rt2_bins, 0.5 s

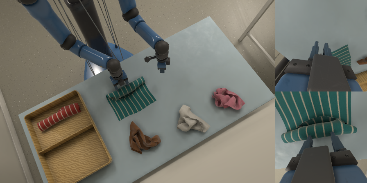R 464 -23 60, 21 -1 -98, 0 -100 1, 64. L 505 248 98, 14 0 -99, 81 -57 11, 20. Base. Camera 932 -107 1318, -29 12 -95, 49 87 -4

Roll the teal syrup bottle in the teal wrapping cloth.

0 156 128 131 128 128 128 77 128 128 128 128 128 128 201 128 128 128
